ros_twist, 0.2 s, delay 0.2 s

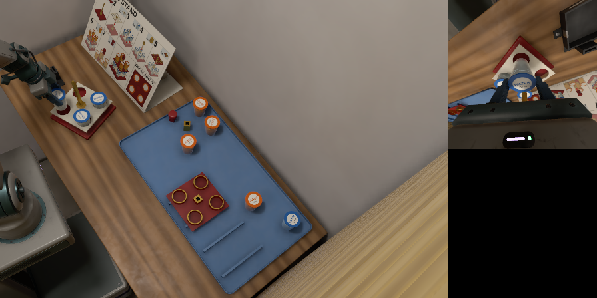R 318 343 137, 33 -10 -94, 28 96 0, 56. Base. Camera 262 -564 1330, 33 34 -88, 84 -52 12

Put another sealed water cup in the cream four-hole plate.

twist: {linear: {x: -0.002, y: 0.001, z: -0.112}, angular: {x: 0.00, y: 0.00, z: 0.00}}
gripper: {position: 0.046}
cmd_vel: {linear: {x: 0.000, y: 0.000}, angular: {z: 0.00}}
